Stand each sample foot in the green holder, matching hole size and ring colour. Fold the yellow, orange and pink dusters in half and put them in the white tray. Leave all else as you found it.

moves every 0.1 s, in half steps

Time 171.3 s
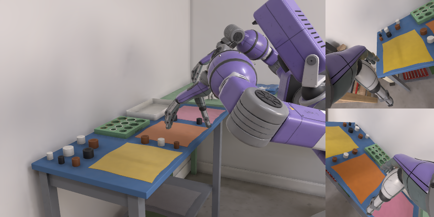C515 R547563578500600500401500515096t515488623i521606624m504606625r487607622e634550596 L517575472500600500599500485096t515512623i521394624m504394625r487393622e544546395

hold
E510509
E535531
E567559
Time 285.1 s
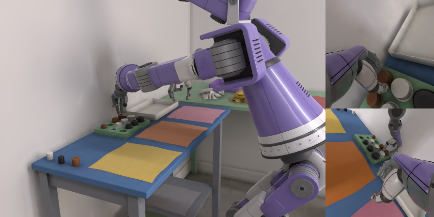C515 R520590612500600500400500496049t515515624i523579625m506579625r490540566e616543633 L447606613500600500546500411041t515480624i524425625m506424625r490460565e486548524

L499458491t500494499i500503500m500503500r500500499
L496464477t500502501i500500501m500501501r500500501
L490472460t500502500
L487486443500498500500
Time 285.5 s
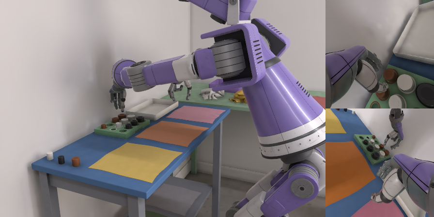C515 R520590612500600500400500496049t515514624i523579625m506579625r490540566e616543633 L445599607499600500546501411041t515481624i524425626m506425625r490460566e480545516

L483494433t500501500
L483502429499498498500e467500426
L482502424
L482500420
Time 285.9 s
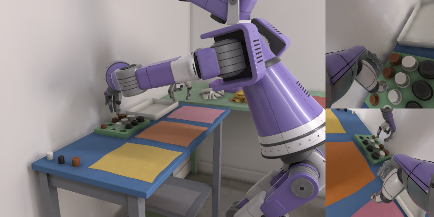C515 R520590612500600500400500496049t515515624i523579625m506579625r490540566e616542633 L442599591499600500548501412041t515481624i524425626m506425626r490460566e473546500

L481502418499498498500
L479500415
L477500411
L479500410499498498500e493494418
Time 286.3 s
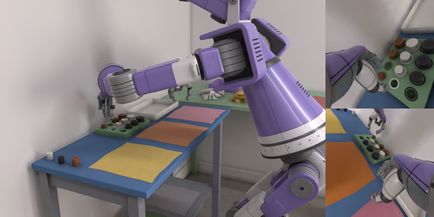C515 R520590612500600500400500496049t515514624i523579625m506579625r490540566e616542633 L437598573500600500549500413041t515481624i524425626m506425626r490460566e470547482

L478500408e496488416
L478500406500498500500e502490417
L478500408500498500500e508492420
L478500408
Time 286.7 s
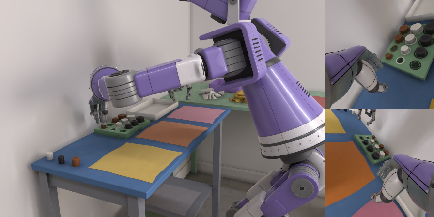C515 R520590612500600500400500496049t515514624i523579625m506579625r490540566e616542633 L433598552499600500550501414041t515481624i524425626m506425626r490460566e470545463

L478502408499498498500
L478502408
L478500408499498498500
L480500412499498498500
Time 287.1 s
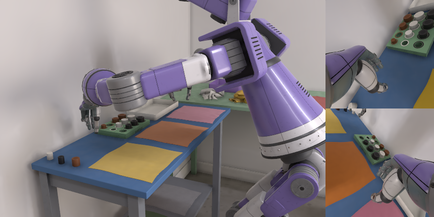C515 R520590612500600500400500496049t515514624i523579625m506579625r490540566e616542633 L429599535500600500551500414041t515481624i524425626m506425626r490460566e474543448

L479500415500498500500
L480500421500498500500
L481500422
L483500429500498500500e520482460
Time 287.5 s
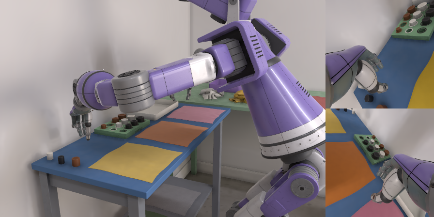C515 R520590612500600500400500496049t515515624i523579625m506579625r490540566e616542633 L424598515500600500553500415041t515481624i524425626m506425626r490460566e479541437

L485502432
L485502437
L486502441
L486508450
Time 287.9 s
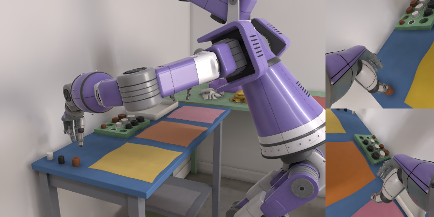C515 R520590612500600500400500496049t515515624i523579625m506579625r490540566e616542633 L421599502499600500553501415041t515481624i524425626m506425626r490460566e484538430

L490516460
L494526475
L499528491
L500520500
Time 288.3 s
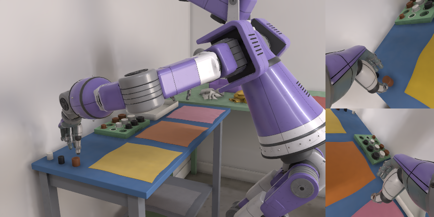C515 R520590612500600500400500496049t515514624i523579625m506579625r490540566e616542633 L420604498500600500553500415041t515481624i524425626m506425626r490460566e485539428

hold
hold
hold
L500516500
L500532500
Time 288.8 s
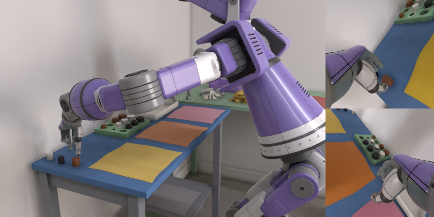C515 R520590612500600500400500496049t515514624i523579625m506579625r490540566e616542633 L420606498499600500553500415041t515481624i524425626m506425626r490460566e485540428

L500540500
L500538500
L500524500
hold
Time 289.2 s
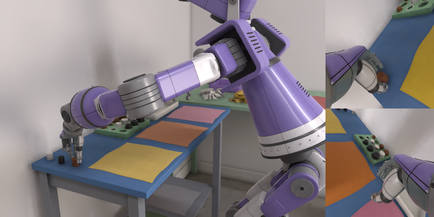C515 R520590612500600500400500496049t515514624i523579625m506579625r490540566e616542633 L420613498500600500553500415041t515481624i524425626m506425626r490460566e484542430

hold
hold
Lt500495500i500507500m500505500
hold
Lt500495500i500507500m500505500
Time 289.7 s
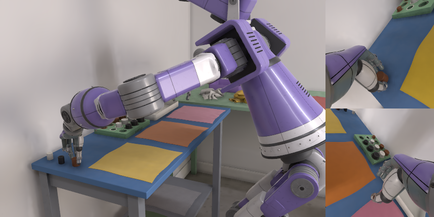C515 R520590612500600500400500496049t515515624i523579625m506579625r490540566e616542633 L420613498500600500553500415032t515477624i524431626m506429626r490460566e484542430

Lt500496500i500507500m500505500
Lt500496500i500507500m500505500
Lt500496500i500507500m500506500
Lt500496500i500507500m500506500
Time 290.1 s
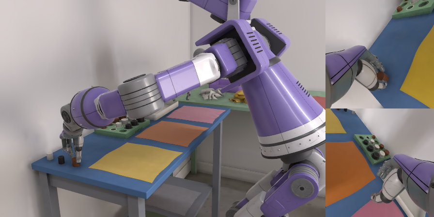C515 R520590612500600500400500496049t515515624i523579625m506579625r490540566e616542633 L420613498500600500553500415022t515474625i524438626m506435626r490460566e484542430

Lt499500500m500501500
Lt500494498i499504498m500502498r500500499
Lt501488497i499505498m500504498r500500497
Lt502485496m500505497
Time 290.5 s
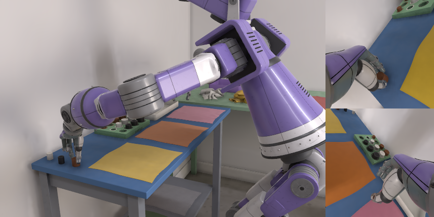C515 R520590612500600500400500496049t515515624i523579625m506579625r490540566e616542633 L420613498500600500553500415020t515473624i524440626m506436625r490459564e484542430

Lt502489497m500504498r500500497
Lt501490498m500505498r500500497
Li498506498
Lr500500497
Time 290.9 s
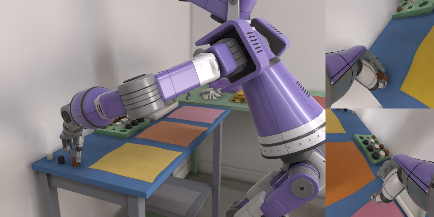C515 R520590612500600500400500496049t515514624i523579625m506579625r490540566e616542633 L420613498500600500553500415020t515473624i524440626m506436625r490459561e484542430

hold
Lt501489497r500499497
L500492500r500499497
L500478500t501490498i499505498m500504499
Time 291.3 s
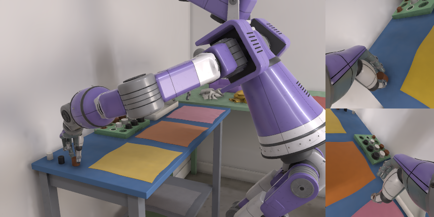C515 R520590612500600500400500496049t515515624i523579625m506579625r490540566e616542633 L420612498500600500553500415020t515473624i524440626m506436625r490459557e484542430

L500462500
L500454500r500499499
L502452511
L503454528
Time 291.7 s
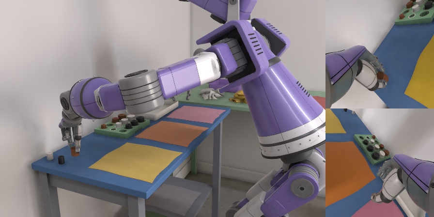C515 R520590612500600500400500496049t515515624i523579625m506579625r490540566e616542633 L421602499499600500553500415020t515473624i524440626m506435625r490458556e485539428

L508466549499500498500e484490519
L511482566
L513494576500502500500
L513500581
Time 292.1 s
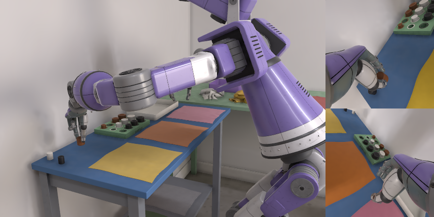C515 R520590612500600500400500496049t515515624i523579625m506579625r490540566e616542633 L423599514500600500553500415020t515473624i524440626m506435625r490458556e481539434

L515500587
L515500591500502500500
L516500593
L516500593e474506565
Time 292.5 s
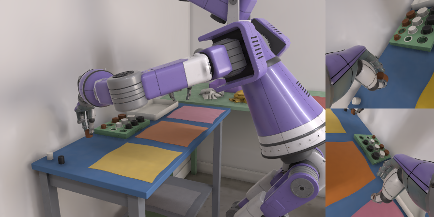C515 R520590612500600500400500496049t515514624i523579625m506579625r490540566e616542633 L426599533501600500552499414020t515473624i524440626m506435625r490458556e475543446

L517498595501502502500
L517498597
L516500593
L517500595500502500500
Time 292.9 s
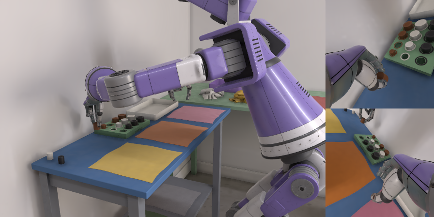C515 R520590612500600500400500496049t515515624i523579625m506579625r490540566e616543633 L429599554500600500551500414020t515473624i524440626m506435625r490458556e470544462

L516500588
L515500587e495500578
L513500583501502502500e499496575
L513498581t501488497i499506498m500506498r500499500
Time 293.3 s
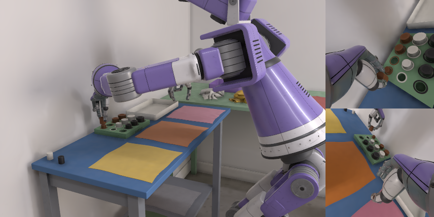C515 R520590612500600500400500496049t515515624i523579625m506579625r490540566e616543633 L432599573500600500550500413020t515473624i524440626m506435625r490457556e469545479

L514500573t501486496i499507498
L512500567m500507498
L511504561
L508512551
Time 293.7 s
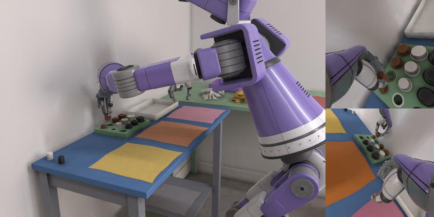C515 R520590612500600500400500496049t515514624i523579625m506579625r490540566e616543633 L435599585500600500549500413019t515472624i524439626m506435626r490457556e471545494

L506522536
L503532517
L502528503
hold
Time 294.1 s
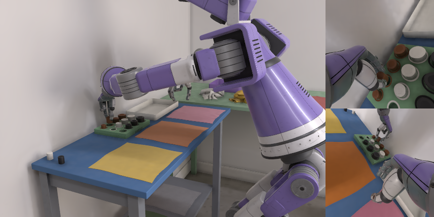C515 R520590612500600500400500496049t515515624i523579625m506579625r490540566e616543633 L435605590500600500549500413019t515472624i524440626m506435626r490457556e473548500

L499502498
hold
hold
L500502500
L498506501
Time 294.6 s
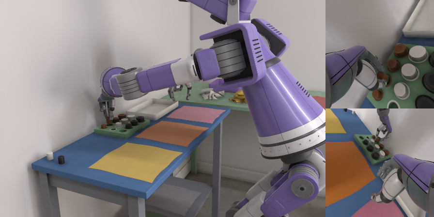C515 R520590612500600500400500496049t515514624i523579625m506579625r490540566e616543633 L435605590500600500550500413019t515472624i524440626m506435626r490457556e473548499

L498510501
L500510500
L500510500
L500510500
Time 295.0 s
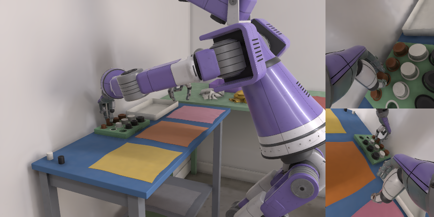C515 R520590612500600500400500496049t515515624i523579625m506579625r490540566e616543633 L435607590500600500550500413019t515472624i524440626m506435626r490457556e474549500

L500512500
L500512500
L500510500
L500508500
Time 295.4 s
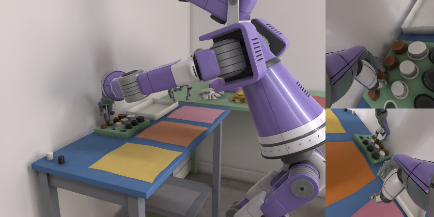C515 R520590612500600500400500496049t515514624i523579625m506579625r490540566e616543633 L435610590500600500550500413019t515472624i524440626m506435626r490457556e474551500

L500506500
L500506500
L500506500
L500500500
hold
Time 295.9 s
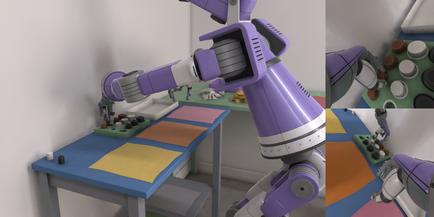C515 R520590612500600500400500496049t515515624i523579625m506579625r490540566e616543633 L435610590500600500550500413019t515472624i524440626m506436626r490457556e475551501

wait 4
Lt501488497i499506498
Lt500494499i500503499m500503499
Lt500501500i500499500m500499500
Lt500501500
Lt500501500i499498500m500498500
Lt500502500i500498500m500498500
Lt500504500i500496500m500496500
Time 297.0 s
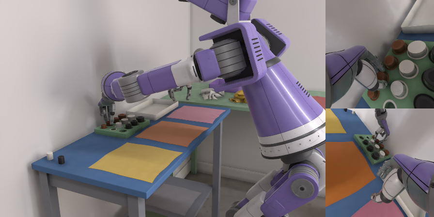C515 R520590612500600500400500496049t515514624i523579625m506579625r490540566e616543633 L435610590500600500550500413025t515475624i524437626m506433626r490457556e475551501

Lt500506500i500491500m500495500r500502504
Lt500503500r500501505
Lt499500500r500501505
Lt500499500r500501505
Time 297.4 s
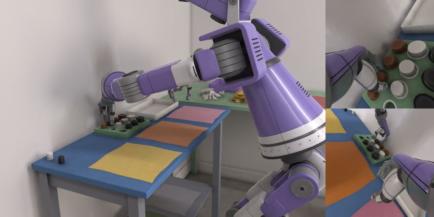C515 R520590612500600500400500496049t515514624i523579625m506579625r490540566e616543633 L435610590500600500550500413035t515478624i524429626m506429626r490458561e475551501

Lt500499500r500501505
Lr500501504
Lr500501502
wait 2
L500490500
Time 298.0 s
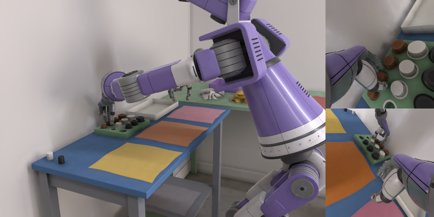C515 R520590612500600500400500496049t515514624i523579625m506579625r490540566e616543633 L435610590500600500550500413034t515478624i524428626m506428626r490460566e475551501

L500474500
L499462498
L499456494
L492458479
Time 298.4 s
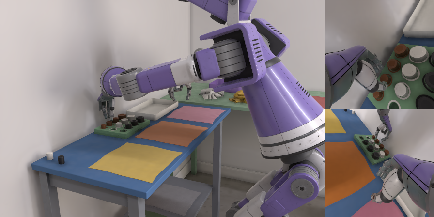C515 R520590612500600500400500496049t515515624i523579625m506579625r490540566e616543633 L435603590500600500550500413034t515478624i524428626m506428626r490460566e473548499

L486468462
L480484444499498498500
L477494435
L476500428500496500500e489496434
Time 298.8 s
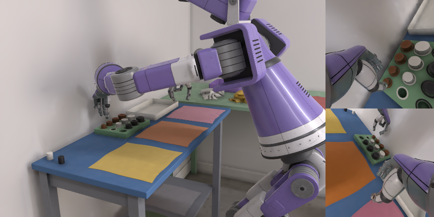C515 R520590612500600500400500496049t515514624i523579625m506579625r490540566e616543633 L431598579500600500550500414034t515478624i524428626m506428626r490460566e470547488

L474502422500496500500e491494431
L472500419500496500500
L470500415499496498500
L469500414499496498500
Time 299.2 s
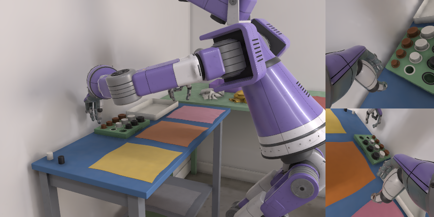C515 R520590612500600500400500496049t515515624i523579625m506579625r490540566e616543633 L426598562500600500553500415034t515478624i524428626m506428626r490460566e469546473

L471500413500496500500
L470502411500496500500
L470500411499496498500e510490438
L471500413499494498500e510488443
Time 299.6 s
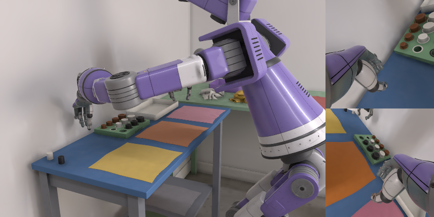C515 R520590612500600500400500496049t515514624i523579625m506579625r490540566e616543633 L419599542500600500556500417034t515478624i524428626m506428626r490460566e471545459

L471500417e513490448
L471502417500496500500e513492452
L471500417500496500500
L473502423500496500500
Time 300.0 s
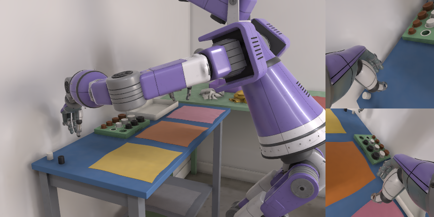C515 R520590612500600500400500496049t515514624i523579625m506579625r490540566e616543633 L414599526500600500558500419034t515478624i524428626m506428626r490460566e474543448

L474500429500496500500
L477500434499496498500
L479500438
L481506446500498500500
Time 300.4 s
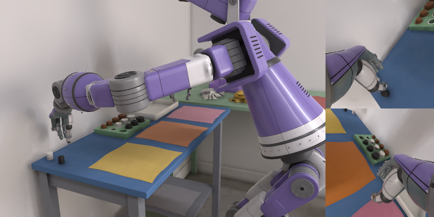C515 R520590612500600500400500496049t515514624i523579625m506579625r490540566e616543633 L408598510500600500560500420034t515478624i524428626m506428626r490460566e477542442

L484514454
L489522469
L495528487
L500526496
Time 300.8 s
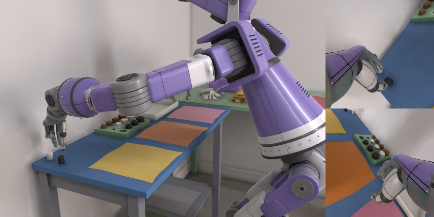C515 R520590612500600500400500496049t515515624i523579625m506579625r490540566e616543633 L406603503500600500561500421034t515478624i524428626m506428626r490460566e478544440

hold
hold
L501516502
L501534502
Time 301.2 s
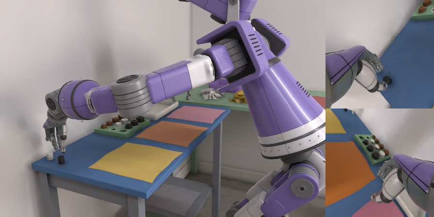C515 R520590612500600500400500496049t515514624i523579625m506579625r490540566e616543633 L406605503500600500561500421034t515478624i524428626m506428626r490460566e478545440

L500542500
L498536501
L500524500e499502505
hold
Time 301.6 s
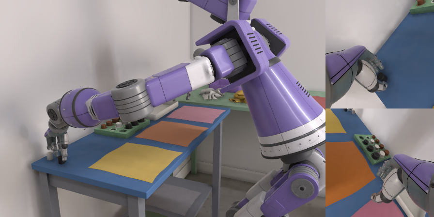C515 R520590612500600500400500496049t515515624i523579625m506579625r490540566e616543633 L406613503500600500561500421034t515478624i524428626m506428626r490460566e478548442

hold
hold
Lt500497500i500504500m500504500
Lt500495500i500507500m500506500
Lt500495500m500506500
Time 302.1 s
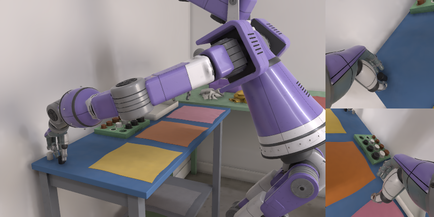C515 R520590612500600500400500496049t515514624i523579625m506579625r490540566e616543633 L406613503500600500561500421029t515475624i524432626m506432626r490460566e478547442

Lt500495500i500507500m500506500
Lt500496500i500507500m500506500
Lt500496500i500507500m500506500
Lt500496500i500507499m500504499
